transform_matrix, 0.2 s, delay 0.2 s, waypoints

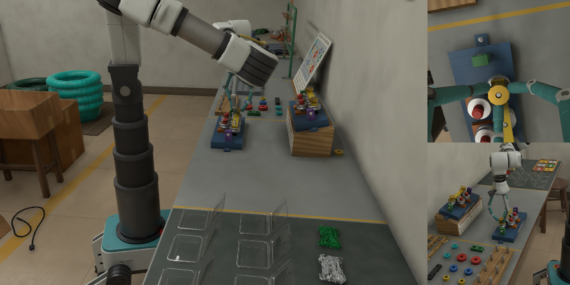R 404 97 85, 0 0 -100, 56 -83 0, 26, tips 0 -20 199, 17 11 199, -16 9 199. Base. Camera 102 -1157 544, 15 89 -42, 99 -16 0
matrix: 0.831 0.556 0.004 0.404 0.556 -0.831 0.001 0.097 0.003 0.001 -1.000 0.085; gripper: 0.026; thumb: 0.000 -0.020 0.199; index: 0.017 0.011 0.199; middle: -0.016 0.009 0.199
base: 0.000 0.000 0.000

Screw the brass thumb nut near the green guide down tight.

matrix: -0.052 0.999 0.002 0.403 0.999 0.052 0.002 0.097 0.002 0.002 -1.000 0.085; gripper: 0.029; thumb: 0.000 -0.022 0.199; index: 0.018 0.010 0.199; middle: -0.017 0.010 0.199
